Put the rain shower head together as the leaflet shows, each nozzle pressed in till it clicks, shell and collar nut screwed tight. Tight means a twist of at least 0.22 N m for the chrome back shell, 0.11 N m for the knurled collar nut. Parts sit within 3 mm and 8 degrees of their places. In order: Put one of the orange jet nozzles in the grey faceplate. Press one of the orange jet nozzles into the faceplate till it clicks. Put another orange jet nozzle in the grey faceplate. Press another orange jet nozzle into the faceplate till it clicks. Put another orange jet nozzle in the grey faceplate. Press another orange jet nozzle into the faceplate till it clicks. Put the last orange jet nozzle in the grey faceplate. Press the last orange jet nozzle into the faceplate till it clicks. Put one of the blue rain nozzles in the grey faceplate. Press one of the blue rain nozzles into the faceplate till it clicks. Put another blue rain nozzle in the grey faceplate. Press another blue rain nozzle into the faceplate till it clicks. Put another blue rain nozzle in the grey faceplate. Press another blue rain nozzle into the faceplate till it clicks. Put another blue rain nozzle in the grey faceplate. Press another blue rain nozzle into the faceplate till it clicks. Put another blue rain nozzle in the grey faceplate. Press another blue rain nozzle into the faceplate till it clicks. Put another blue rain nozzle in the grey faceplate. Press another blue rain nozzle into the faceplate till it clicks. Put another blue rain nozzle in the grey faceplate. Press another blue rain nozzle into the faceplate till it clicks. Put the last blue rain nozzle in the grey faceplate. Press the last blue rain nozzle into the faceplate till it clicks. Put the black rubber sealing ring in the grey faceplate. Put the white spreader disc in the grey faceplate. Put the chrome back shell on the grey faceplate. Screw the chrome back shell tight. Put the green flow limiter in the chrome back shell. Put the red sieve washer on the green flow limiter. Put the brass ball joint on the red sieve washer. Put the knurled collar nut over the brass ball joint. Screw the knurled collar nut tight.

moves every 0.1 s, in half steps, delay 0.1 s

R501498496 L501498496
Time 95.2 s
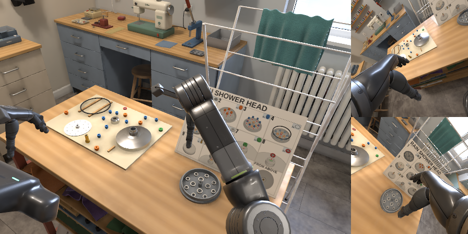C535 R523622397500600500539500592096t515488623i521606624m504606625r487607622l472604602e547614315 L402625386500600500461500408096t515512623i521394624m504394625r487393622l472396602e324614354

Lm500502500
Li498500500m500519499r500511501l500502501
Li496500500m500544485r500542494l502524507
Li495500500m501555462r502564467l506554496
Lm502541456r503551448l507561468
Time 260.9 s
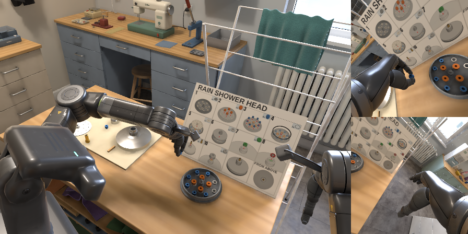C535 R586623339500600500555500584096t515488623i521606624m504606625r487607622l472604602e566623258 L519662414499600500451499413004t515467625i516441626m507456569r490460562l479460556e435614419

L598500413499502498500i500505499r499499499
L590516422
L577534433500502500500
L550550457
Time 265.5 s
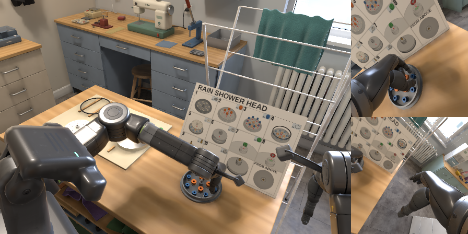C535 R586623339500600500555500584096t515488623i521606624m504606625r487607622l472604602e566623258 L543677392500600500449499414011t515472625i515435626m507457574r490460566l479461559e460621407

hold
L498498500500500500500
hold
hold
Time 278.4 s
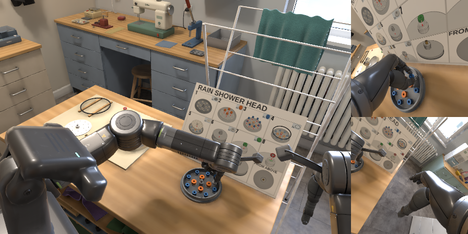C535 R586623339500600500555500584096t515488623i521606624m504606625r487607622l472604602e566623258 L546677403500600500510500400004t515467625i515441626m506456569r490459561l478460556e471621396

L498518501
L498512500
L496510499
L496508499
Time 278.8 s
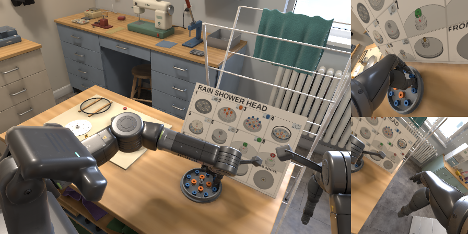C535 R586623339500600500555500584096t515488623i521606624m504606625r487607622l472604602e566623258 L546680403500600500510500400004t515467625i515441626m506456569r490459561l478460556e471623396

hold
hold
hold
Lt500498499i500503499
Lt500499500i500499500
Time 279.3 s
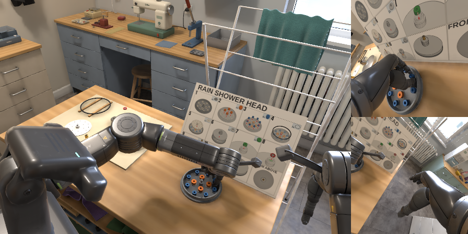C535 R586623339500600500555500584096t515488623i521606624m504606625r487607622l472604602e566623258 L546681403500600500510500400004t515467625i515441626m506456569r490459561l478460556e471624396

Lt500501500
Lt500502500i500498500
Lt500502500i499498500
Lt500503500i499497500
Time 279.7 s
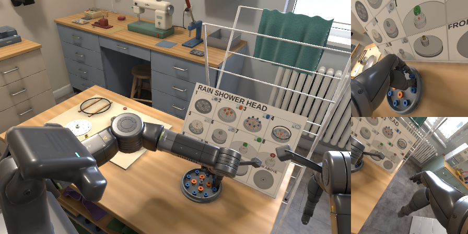C535 R586623339500600500555500584096t515488623i521606624m504606625r487607622l472604602e566623258 L546681403500600500510500400007t515469625i515439626m506456569r490459561l478460556e471624396

Lt500503500i499495500m500500502r500500502l500500502
Lt500502500i500496499m500501503r500501503
Li500498499m500501503l501501502
Lm500500502r500500502l500500502
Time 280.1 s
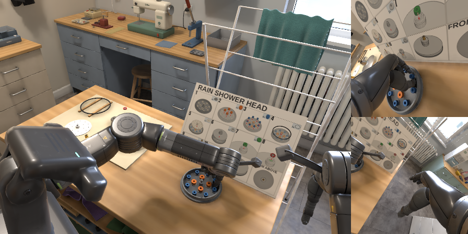C535 R586623339500600500555500584096t515488623i521606624m504606625r487607622l472604602e566623258 L546681403500600500510500400011t515472625i515435625m506457572r490460564l479461558e471624396

L496494499m500500502r500500502l500500502
L496488499
L497482497l501500501
L494478490e499484496
L493480488
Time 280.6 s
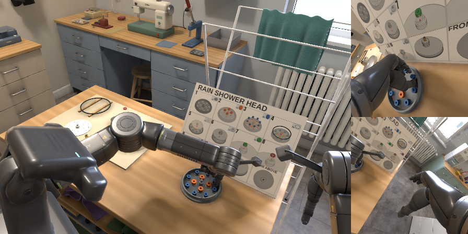C535 R586623339500600500555500584096t515488623i521606624m504606625r487607622l472604602e566623258 L545678402500600500510500400011t515472625i515435625m506457574r490460566l479461560e471622396

hold
L496496499498500500500
hold
hold
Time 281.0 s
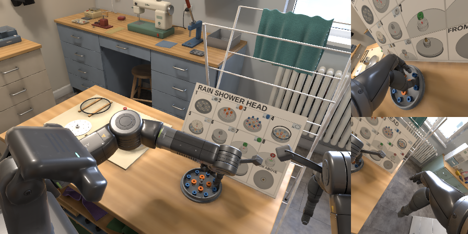C535 R586623339500600500555500584096t515488623i521606624m504606625r487607622l472604602e566623258 L545677401500600500510500400011t515472625i515435625m506457574r490460566l479461560e471621396

Lt500494500i500504500
hold
Lt500494500i500505500
Lt500495500i500505500
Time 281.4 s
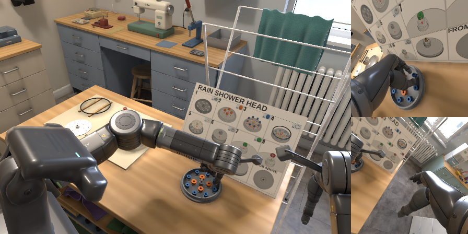C535 R586623339500600500555500584096t515488623i521606624m504606625r487607622l472604602e566623258 L545677401500600500510500400005t515467625i515438625m506457574r490460566l479461560e471621396

Lt500495500i501505500
Lt500495500i501505500
Lt500495500i501505500
Lt500495500i500505500
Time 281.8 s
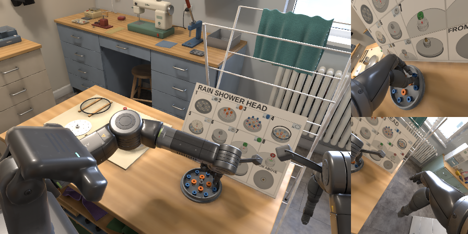C535 R586623339500600500555500584096t515488623i521606624m504606625r487607622l472604602e566623258 L545677401500600500510500400000t515461625i516444626m506457574r490460566l479461560e471621396

L498500500i500505500
L496502499t500495498i500504498
L496508499t501490497i502509497m500500498r500500498l500500498
L496512499t501493498i501505498m500500497r500500497l500500497
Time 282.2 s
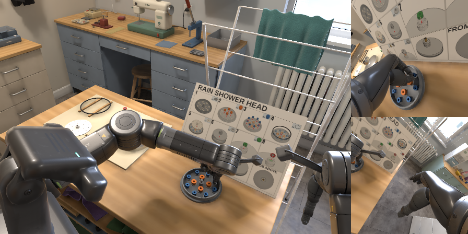C535 R586623339500600500555500584096t515488623i521606624m504606625r487607622l472604602e566623258 L545677401500600500510500400000t515458625i516447626m506457574r490460566l479461560e471621396

L496514501m500500497
L496520499t500494498m500500497r500500497l500500497
L496522499m500500497r500499498l500499498
Lt500494498i500503499
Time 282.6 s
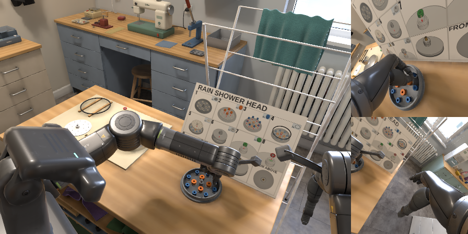C535 R586623339500600500555500584096t515488623i521606624m504606625r487607622l472604602e566623258 L545678401501600501510500401000t515459625i517448625m506457569r490460561l479460556e471622396

Lt501494498
Lt501494498
Lt501494498r499500499
L497514497t500496498i501500500r499500500
L499506498t500503499i500493501m500500503r500500502l500500501
L499490498498502501500t500511499i499487501m500500505r500501505l501502503
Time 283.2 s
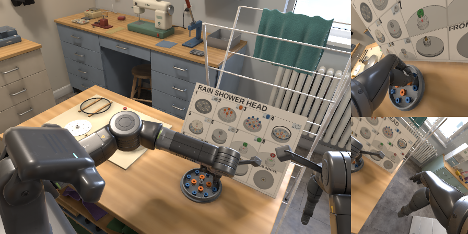C535 R586623339500600500555500584096t515488623i521606624m504606625r487607622l472604602e566623258 L545678401501600500510500401000t515460625i517448625m506457568r490459561l478460555e471622396

L499470498t500513500i498485501m500500505l500501504
L490446506500504500500i498488500m500500502r500500502
L476428515500508500500t500505500i499495500m500500501r500500501e471456515
L448432534500510500500t500501500e445454540
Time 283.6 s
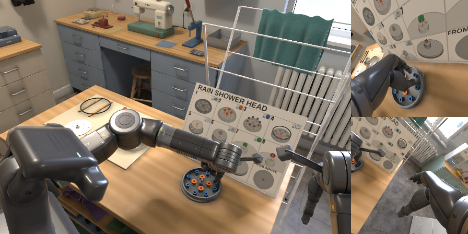C535 R587623339500600500555500584096t515488623i521606624m504606625r487607622l472604602e566623258 L544671402500600500508500400012t515472624i515434626m506457573r490460565l478461559e468617398

L418448556500510500500e418462562
L397474573500510500500i500501500l501500500
L389488579500512500500
L387496579498512500500t500499500
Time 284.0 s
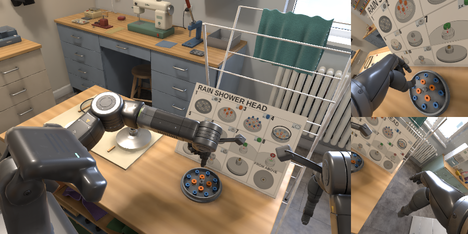C535 R586623339500600500555500584096t515488623i521606624m504606625r487607622l472604602e566623258 L527662414500600500500500400012t515472624i515433626m506457574r490460566l479461559e447611413

L388498577498510501500e377502554
L387498579500510502500e374504540
L387498579500510500500e372512532
L387498579500510500500e370520523
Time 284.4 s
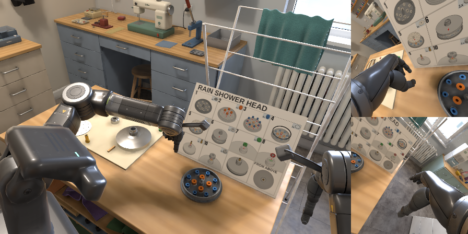C535 R586623339500600500555500584096t515488623i521606624m504606625r487607622l472604602e566623257 L504662430500600500492500400011t515472624i515434626m506457574r490460566l479461559e420613422

L389498579500512500500e373522511
L389498581500512500500e374526501
L387500579500510502500e382530493
L390500577500510502500e392532485
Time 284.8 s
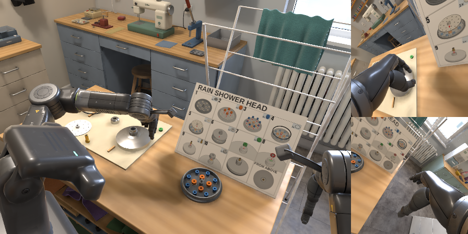C535 R586623339500600500555500584096t515488623i521606624m504606625r487607622l472604602e566623257 L481662447501600499484499401011t515471624i515434626m506457574r490460566l479461559e394618423

L390496577502510500500e396534478
L388498577502510500500e407536475
L387498579500510500500e417534471
L389496579500512500500e427530469
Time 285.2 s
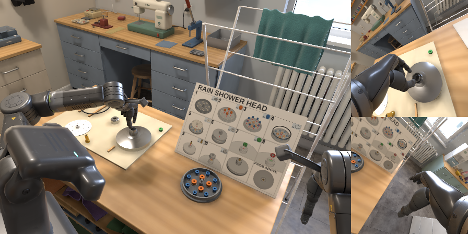C535 R586623339500600500555500584096t515488623i521606624m504606625r487607622l472604602e566623258 L458662464500600500476499403011t515471624i515434626m506457574r490460566l479461559e374625418

L390498575500512500500e439528470
L388498577502510500500e449526473
L390498577502510500500e460520478
L390496577502510500500
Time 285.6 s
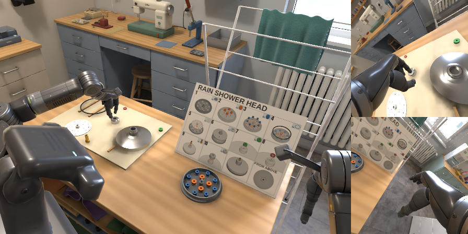C535 R586623339500600500555500584096t515488623i521606624m504606625r487607622l472604602e566623258 L435663481500600499469499405011t515471624i515434626m506457574r490460566l479461559e363631412

L392496576500510500500
L393500574500512500500
L398508571502512500500
L411522560502510500500
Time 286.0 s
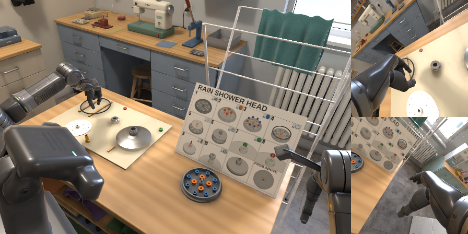C535 R586623339500600500555500584096t515488623i521606624m504606625r487607622l472604602e566623258 L413663497500600498461499408011t515471624i515434626m506457574r490460566l479461559e362632411

L433538545502510500500
L458546527502510500500
L481544512
L493530502502502500500
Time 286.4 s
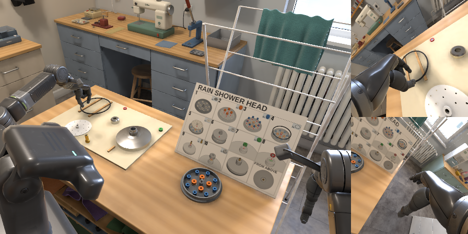C535 R586623339500600500555500584096t515488623i521606624m504606625r487607622l472604602e566623258 L400671506501600499455499411011t515471624i515434626m506457574r490460566l479461559e363633412

L499512498
hold
hold
hold
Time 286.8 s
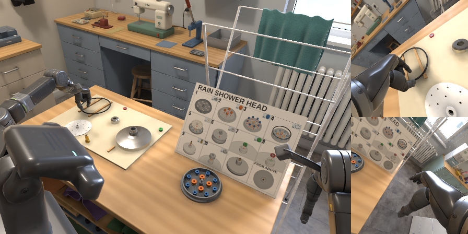C535 R586623339500600500555500584096t515488623i521606624m504606625r487607622l472604602e566623258 L400674506500600500455500411011t515471624i515434626m506457574r490460566l479461559e363633412

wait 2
L503496495
hold
L503496495
hold
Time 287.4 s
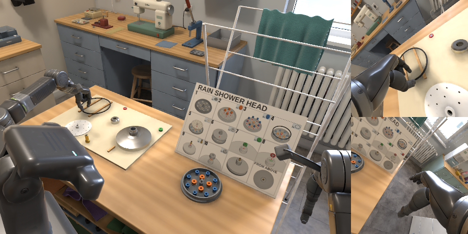C535 R586623339500600500555500584096t515488623i521606624m504606625r487607622l472604602e566623258 L401674506500600500455500411011t515471624i515434626m506457574r490460566l479461559e363633412

hold
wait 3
L498506493
L497514487
L497524487
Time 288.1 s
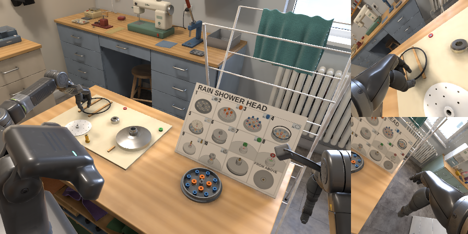C535 R586623339500600500555500584096t515488623i521606624m504606625r487607622l472604602e566623258 L400676505500600500455500411011t515471624i515434626m506457574r490460566l479461559e361634411

L498524491
L499518496
L500510498
L500502498501502502500
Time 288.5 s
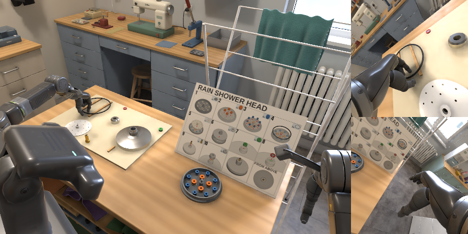C535 R586623339500600500555500584096t515488623i521606624m504606625r487607622l472604602e566623258 L400681504500600500455500411011t515471624i515434626m506457574r490460566l479461559e360634411

hold
L499498498500500500500
hold
hold
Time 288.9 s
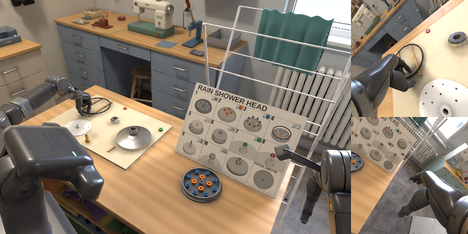C535 R586623339500600500555500584096t515488623i521606624m504606625r487607622l472604602e566623258 L400681504500600500454500411011t515471624i515434626m506457574r490460566l479461559e361634411

Lt500498500i500502500
Lt500496500i500504500
Lt500496500
Lt500496500i500505500
Lt500496500i501505500
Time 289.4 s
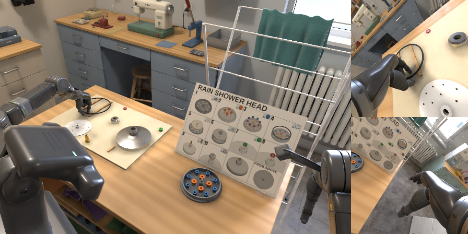C535 R586623339500600500555500584096t515488623i521606624m504606625r487607622l472604602e566623258 L400681504500600500454500411006t515467624i515437626m506457574r490460566l479461559e361634411

Lt500496500i501505500
Lt500496500i501506500
L501500496t500496500i501506500
Lt500496500i501507499
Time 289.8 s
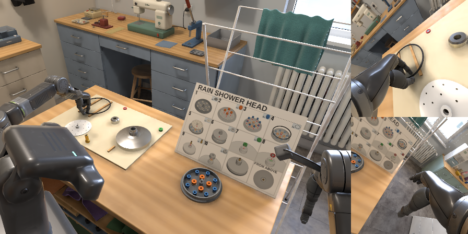C535 R586623339500600500555500584096t515488623i521606624m504606625r487607622l472604602e566623258 L400681504500600500454500411000t515463624i516441627m506457574r490460566l479461559e361634411

Lt500496500i501507499
L499498496t500496500
L499490496t500497499i500506498
L499478496t500493497i501510496m500500498r500499498l500500499
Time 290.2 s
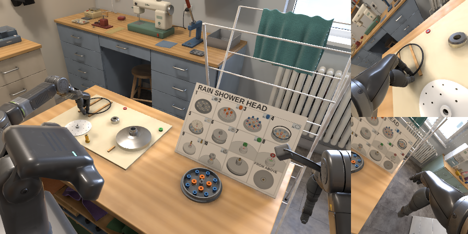C535 R586623339500600500555500584096t515488623i521606624m504606625r487607622l472604602e566623258 L400680504500600500454500411000t515461625i516445626m506457574r490460566l479461559e361634411

L500460498t501488495i502514494m500500497r500500497l500500497
L500446498i502512495m500500497l501500497
L500440498i502512496m500500497r500500497
L501444496t502489496m500500497r500500497l501499498
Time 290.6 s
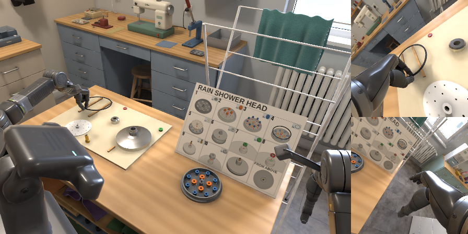C535 R586623339500600500555500584096t515488623i521606624m504606625r487607622l472604602e566623258 L400670504500600500454500411000t514460624i516446626m506457570r490460562l479461556e361633411

L501464496t502489496m500500497l500500498
Lm500500497r500500497l500500498
Lm500500497l500500498
hold
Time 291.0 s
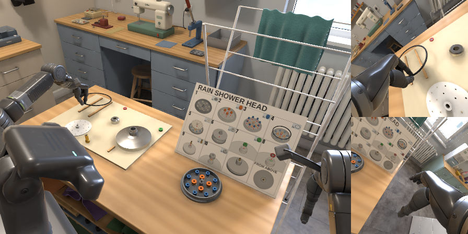C535 R586623339500600500555500584096t515488623i521606624m504606625r487607622l472604602e566623258 L400667504500600500454500411000t514460624i516446626m507457566r490460559l479460554e362633412

Lm500500497r500499498l500499498
hold
hold
Lt503489496m500499499r499499499l500499499
hold
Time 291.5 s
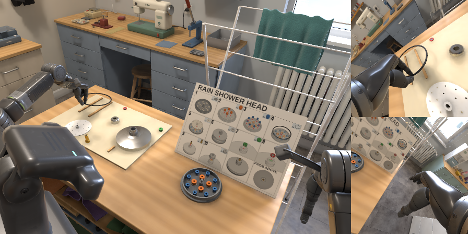C535 R586623339500600500555500584096t515488623i521606624m504606625r487607622l472604602e566623258 L400667504500600500454500411000t514460624i516446626m507457564r490459557l479459552e362633412

hold
L503478495500502500500m500499499r500499499
L512460486500504500500
L530452470500508500500
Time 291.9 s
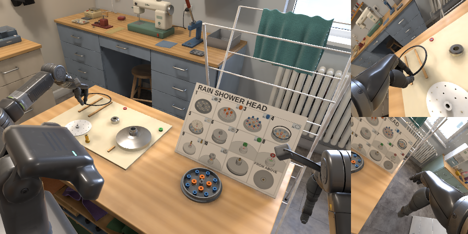C535 R586623339500600500555500584096t515488623i521606624m504606625r487607622l472604602e566623258 L401665504500600500454500411000t515460624i516446626m507455563r490458556l478458551e362632412

L550456451500514500500
L569470431500516500500
L585484416500516500500
L593494410500516500500
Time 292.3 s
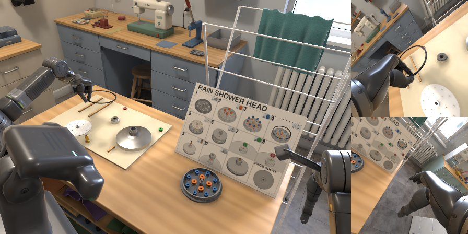C535 R586623339500600500555500584096t515488623i521606624m504606625r487607622l472604602e566623258 L412658493500600500446500416000t515460624i516446626m507455562r490458556l478458551e359633410

L598496407500516500500
L598498407498516500500
L596498407498516500500
L595498409498516500500
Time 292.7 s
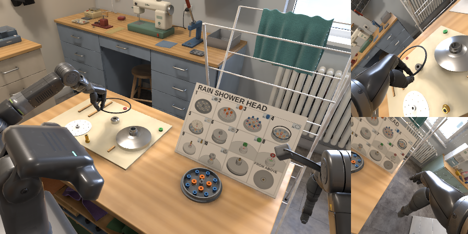C535 R586623339500600500555500584096t515488623i521606624m504606625r487607622l472604602e566623258 L432657474499600500436500423000t515460624i516446626m507455562r490458556l478458551e359633409

L596496407500518500500
L595498409500516500500
Re502500500 L596498407499516498500e535480523
L596496407499516498500
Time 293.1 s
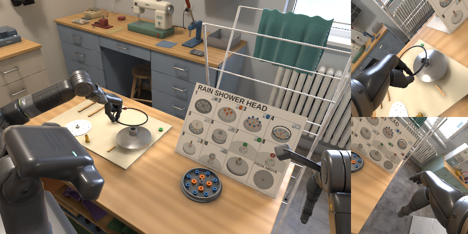C535 R586623339500600500555500584096t515488623i521606624m504606625r487607622l472604602e566623258 L452658455499600501428500431000t515460624i516446626m507455562r490458556l478458551e365631413

L595494410500516500500
L595498410498516500500
L595498409498516500500
L593498408500516500500e577472530
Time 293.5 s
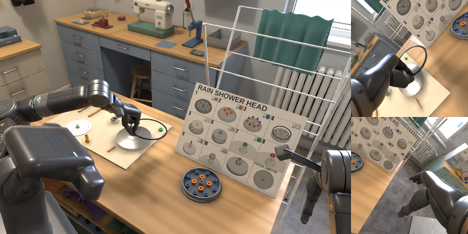C535 R586623339500600500555500584096t515488623i521606624m504606625r487607622l472604602e566623258 L472657436499600500420499440000t515460624i516446626m507455562r490458556l478458551e378626420

L593498408500516498500e582468525
L593498408500516498500e594470520
L593498410500516500500e603472516
L595498410500516500500e611476509
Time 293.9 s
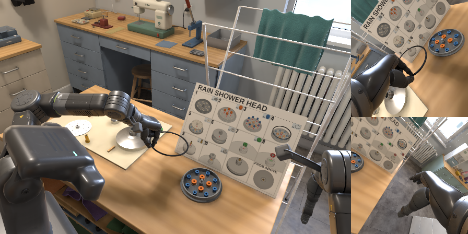C535 R586623339500600500555500584096t515488623i521606624m504606625r487607622l472604602e566623258 L492657417499600500414500449000t515460624i516446626m507455562r490458556l478458551e398619424

L592500412499516498500e609476501
L585514416499516498500
L571528429500516500500
L550542451500516500500
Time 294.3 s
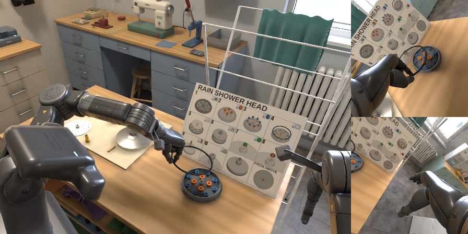C535 R586623339500600500555500584096t515488623i521606624m504606625r487607622l472604602e566623257 L511660399499600500409499460000t515460624i516446626m507455562r490458556l478458551e419617424

L528550470500516498500
L509544488499512498500
L499532496
L496516501500502498500
